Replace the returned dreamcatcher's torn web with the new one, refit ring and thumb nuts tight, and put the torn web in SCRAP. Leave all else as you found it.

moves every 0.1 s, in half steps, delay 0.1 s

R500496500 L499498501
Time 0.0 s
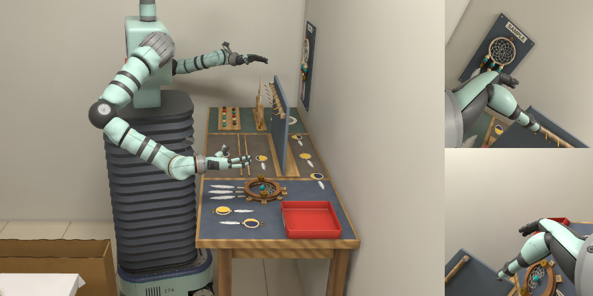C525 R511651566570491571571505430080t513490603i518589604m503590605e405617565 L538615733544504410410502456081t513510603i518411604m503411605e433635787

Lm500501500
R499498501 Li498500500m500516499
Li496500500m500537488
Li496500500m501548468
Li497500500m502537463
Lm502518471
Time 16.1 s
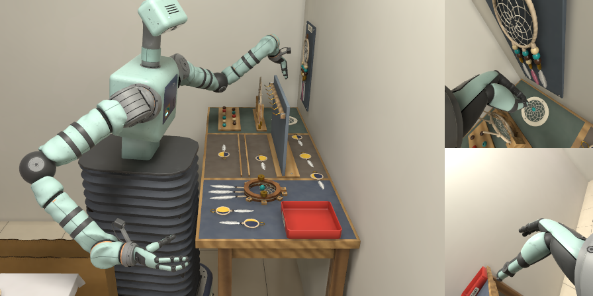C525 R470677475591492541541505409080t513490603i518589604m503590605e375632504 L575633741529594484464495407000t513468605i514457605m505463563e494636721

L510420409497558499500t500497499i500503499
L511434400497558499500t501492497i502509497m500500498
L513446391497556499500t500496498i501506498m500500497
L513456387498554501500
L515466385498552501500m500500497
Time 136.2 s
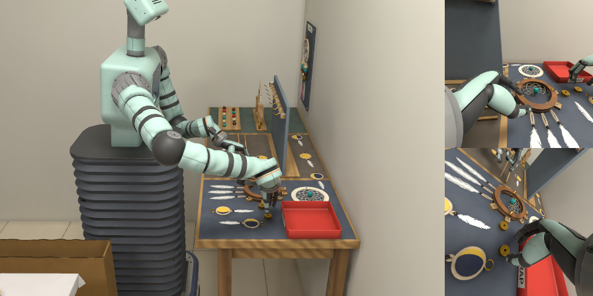C525 R536685540499600499550502587033t512517604i520563605m506562605e463617503 L517678594518567428403500476015t513480604i513442605m505464562e450674684

R495478507502576498500 L513524447e548478471
R492480510502570500500 L511528459e546478484
R488480514502568502500e486488492 L508530474e533484490
R488482514502568500500e481524493 L503532483e521488492
R488484510500574498500e484542499 L502530486e521488494
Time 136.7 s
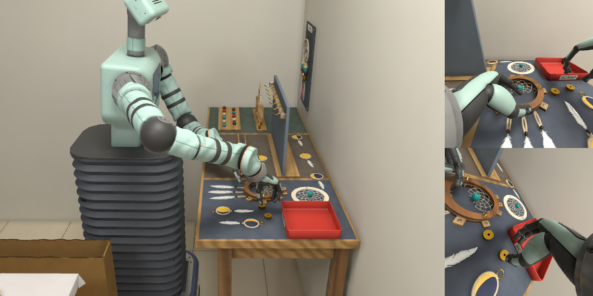C525 R535681542499600500592501540033t512517604i520563605m506562605e457605499 L520685582518567428403500476015t513480604i513442605m505464562e461669676

R484484513500590498500e501546506 L502526487e521488494
R481484518509594496500 L501522492e515490493
R479486518529572491500 L501514496e511492496
R478490514542550484500 L500506500e512494498
R475492510545544478500 Le508496499
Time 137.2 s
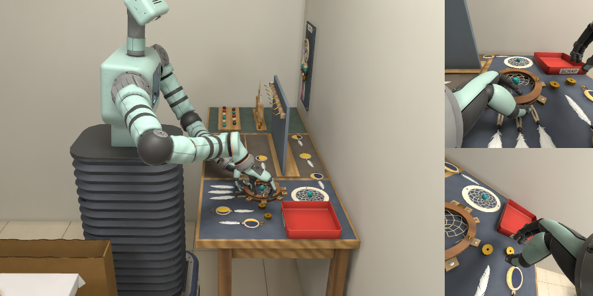C525 R530677546507599514592499462033t512517604i520563605m506562605e454614499 L521693578518567428403500476015t513480604i513442605m505464562e465666675

R475492510546542474500
R477494510543542470500 Lm501499501
R480498512539542469500
R484500513536542465500e441588512
R486500511534540462500e425622534
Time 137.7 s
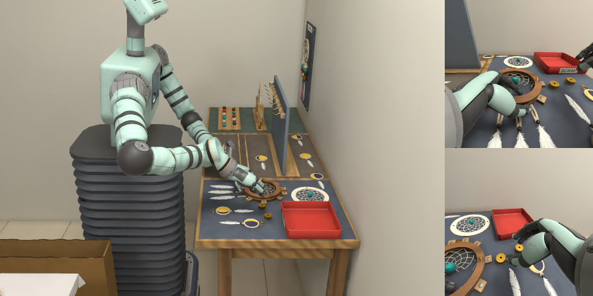C525 R526676549543580542570500428033t512517604i520563605m506562605e442620496 L521693578518567428403500476015t513480604i513442605m506463562e466666675

R487498508526536465500e420628551
R489498504517528473500e434604554
R492500503508516486500
hold
R500498502 Lm499500500
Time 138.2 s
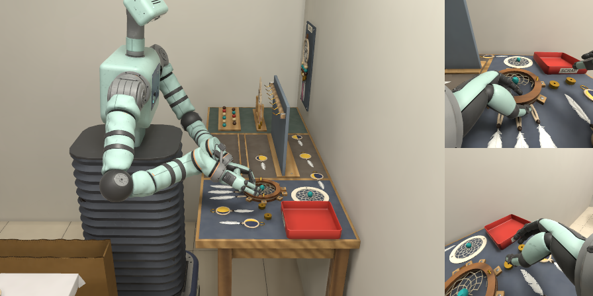C525 R524675550570559540550500413033t512517604i520563605m506562605e425647506 L521693578518567428403500476015t513480604i513442605m506463563e466666675

R500498500500500498500
L498498500
R498496502500500500500 Lm500500501
hold
hold
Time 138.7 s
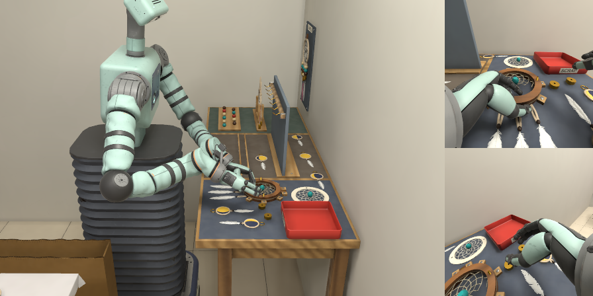C525 R524675550570559540550500413033t512517604i520563605m506562605e425647507 L521693578518567428403500476015t513480604i513442605m505463562e466666675

Rt500499500 Lm500501500
Rt500495501i499506501m499494497
Rt500486501i496516501m499482485
Rt500478500i494522500m499475468
Rt501478498i495520498m500482467
Ri496512497m501491475
Rt500492498m501498489 Lm500499500
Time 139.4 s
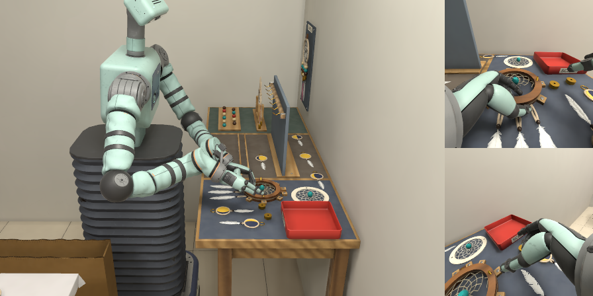C525 R524675550570559540550500413051t512497605i515584606m504538577e425647507 L521693578518567428403500476015t513480604i513442605m505464562e466666675

Rm501498494
Rm500500496
hold
Rm500501498 Lt500496500i500503500
Lt500495500i500504500
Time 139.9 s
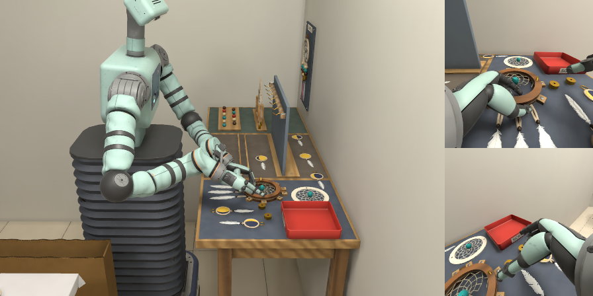C525 R524675550570559540550500413060t512489603i513587605m505536563e425647507 L521693578518567428403500476015t513480604i513442605m505463562e466666675

hold
Lt500496500i500504500
Lt500496500i500504500
Lt500501500i500504500
Li500504500
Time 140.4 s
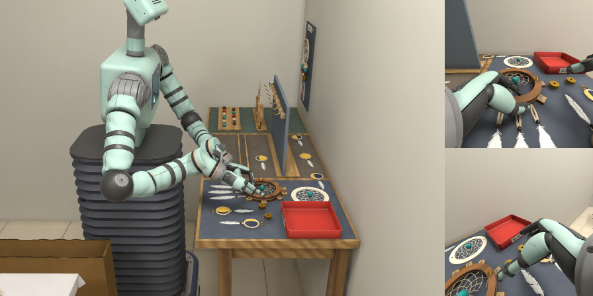C525 R524675550570559540550500413060t512489603i513587605m505537563e425647507 L521693578518567428403500476008t513475605i513447605m505463562e466666675

Li500504500
Lt500496499i500502499
Lt501491498i501506498m500500498
Lt501486496i502510496m500500497
Lt501489497i502509497
Lt500492498i501507498m500500497
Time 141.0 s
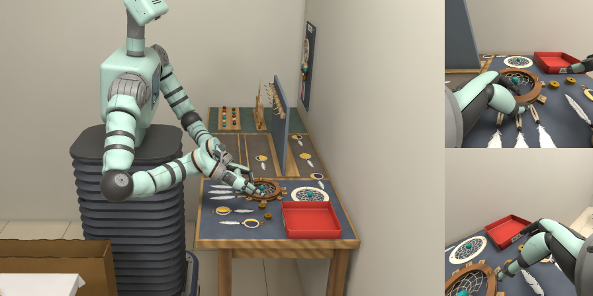C525 R524675550570559540550500413060t512489603i513587605m505537563e425647507 L521693578518567428403500476005t513474604i514450605m505463560e466666675

hold
Lm500500497
Lt500494499i500505498
Lt500496499i500504499m500500497
hold
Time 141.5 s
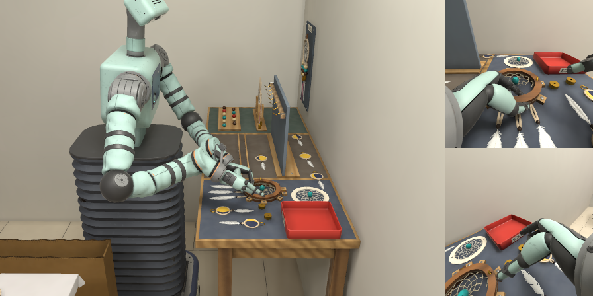C525 R524675550570559540550500413060t512489603i513587605m505537563e425647507 L521693578518567428403500476006t513475604i513450605m505463557e466666675

hold
L498496502502498498500t501494498i501506498
L500496502503498495500t500492498i501507497m500500499
L498494502503498493500e504496497
L498492502503498493500t500491498i501508498m500499498
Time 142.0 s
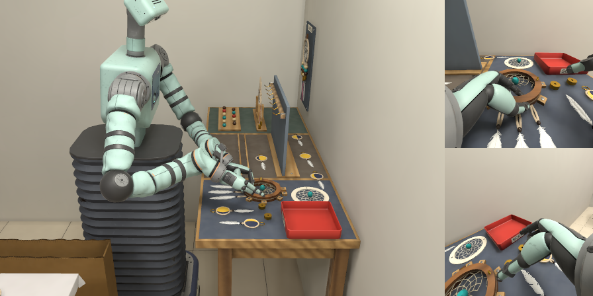C525 R524675550570559540550500413060t512489603i513587605m505537563e425647507 L521693578520568429403503475006t513475604i513450605m505463555e465666674

L498488502t501491498e512492500
L498484500502500498500e516490501
L498484502t501492498e510494500
L498486502e504498501
Le504498499
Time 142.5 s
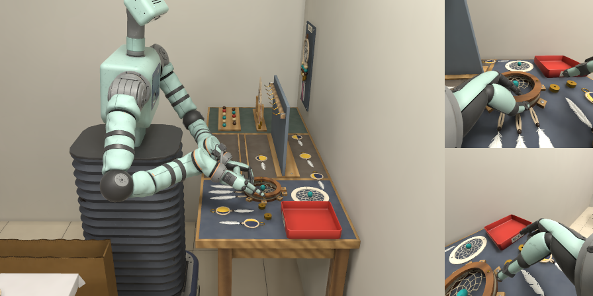C525 R524675550570559540550500413060t512489603i513587605m505537563e425647507 L521691578522568430403506475006t513473604i513449605m505462553e468664675

hold
hold
L498494502498500498500
L498490502497500496500
L496486501
L496484501
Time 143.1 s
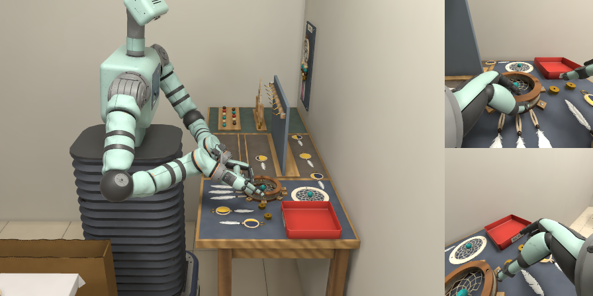C525 R524675550570559540550500413060t512489603i513587605m505537563e425647507 L521689579523567430403507475006t513474604i513449605m505462553e468664675

L498484500
L498486502
hold
hold
hold
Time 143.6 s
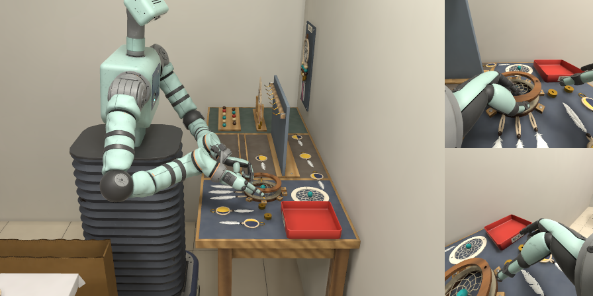C525 R524675550570559540550500413060t512489603i513587605m505537563e425647507 L521686578523567430403507475006t513474604i513449605m505462553e468664675

R498498502t500505502i499494501 L495476515t499493498
R499498504t500511502i499489501e494512509 L490458534t499494498
Rt500511501i499488500e490516514 L481468562498500502500t499493498e492512556
Rt500511500i500493499 L473484590t500492498i502510496e484516582
R499498504t500508500i500493499e494514509 L471490601499500504500t501490497i502511496e476514594
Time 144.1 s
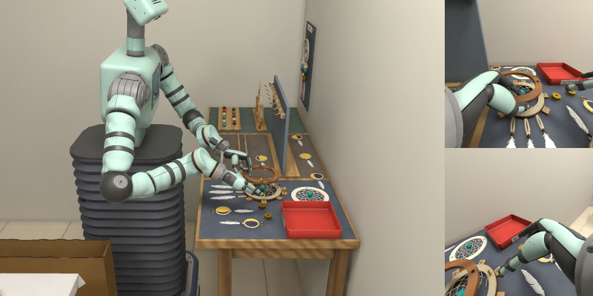C525 R524675551570559540550500413047t512496605i512576606m505537563e424649508 L519681586523567429403506475006t512474604i513449605m505462553e467666682

R499500506t500505499i500490500e491520518 L471492603499502504500t501488497i502512496e472508594
R502504522t500503498i500488500e496536533 L471494601499502504500t501487496i502513495e470500597
R505512540500502500500t500507499i500495500e503554552 L469494601t501485496i502514495e468492597
R510518557t500510500i500495500e510564569 L471492599498500502500t501486496e466482597
R513522571498502502500t500511500e521558571 L474492592499500504500e467476591
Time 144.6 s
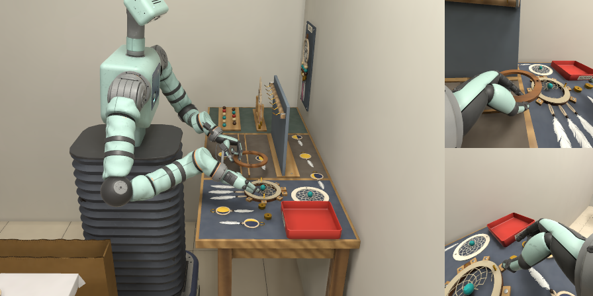C525 R525677555570559540549500413030t512507605i512563605m505537563e423657516 L511679614520567428403503476005t512474604i513450605m505462553e459667709

R514522577498504502500t500501500i500495499e528548568 L479494575e472474574
R513522575t500505499i501490498m500500498e528540564 L485496553
R511520565500502500500t500503500i500499500m499500500e524530557 L490498526t501489496i502512495
R509518553i500498500m499500500e520522545 Lt500494498i501508497
R512526532t501509499i501495499m500500499 L498498500t500495499i501506498
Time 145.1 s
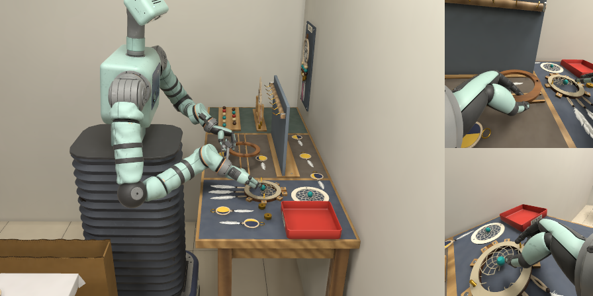C525 R529684575571560537547500412017t513516604i513556604m505537561e429670534 L506678631518567428403501476005t513473604i513449605m505462553e452662726

R517534515t500501500i500503500m500500501e510510525 Lm500501501
R516526509e504508524
R509516506i499506501m500500501e502506520
R505508503
Rt500499500
